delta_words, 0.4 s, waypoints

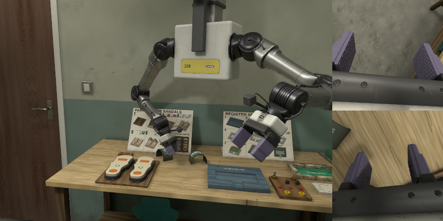R 51 475 1303, 45 86 -25, -46 -2 -89, 59. L 223 222 640, -62 77 -14, -21 0 98, 94. Base. Camera 576, 0 19 98, 100 -1 0

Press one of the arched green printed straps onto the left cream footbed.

R right 112 up 9 away 63 ccw 26 tipright 3 open 25 L right 0
